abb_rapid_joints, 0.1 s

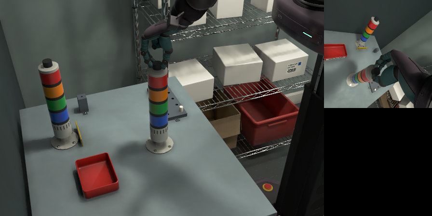R joints -35 45 -43 120 -55 0 110, 497 -81 301, 0 0 -100, 69 -73 0, 18, tips 16 28 124, 23 62 125, 6 61 125, -10 41 57, -22 41 52. Torso joints 946. Base. Camera 803 772 833, -28 -75 -60, -93 36 -2
MoveAbsJ [-35.2,45.4,-43.5,120.0,-55.1,0.2,109.6], vmax, fine, tool0;
g_MoveTo 17.9;
Set_thumb [16.1,28.5,124.2];
Set_index [23.1,61.8,125.1];
Set_middle [5.8,60.9,124.9];
Set_ring [-9.9,41.2,57.1];
Set_little [-21.5,41.2,52.1];
Set_torso [946.3];
Set_base [0.0,0.0,0.0];

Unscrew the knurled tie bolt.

MoveAbsJ [-36.7,52.5,-56.3,123.8,-53.8,-33.0,83.5], vmax, fine, tool0;
g_MoveTo 3.0;
Set_thumb [16.8,49.9,117.1];
Set_index [21.7,52.5,122.1];
Set_middle [5.3,52.1,121.2];
Set_ring [-10.3,42.4,56.0];
Set_little [-21.4,41.6,51.2];
Set_base [0.0,-0.1,0.0];
